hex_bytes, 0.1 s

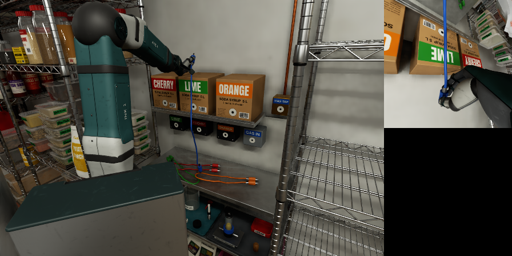R -7 72 1013, 61 -33 72, -40 66 64, 15, tips 15 32 124, 24 64 126, 6 59 126. Base. Camera 1513, -2 37 93, 100 4 0

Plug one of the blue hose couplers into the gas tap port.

7B47A78337D38447F6FEF800800800800800800800800800800800800
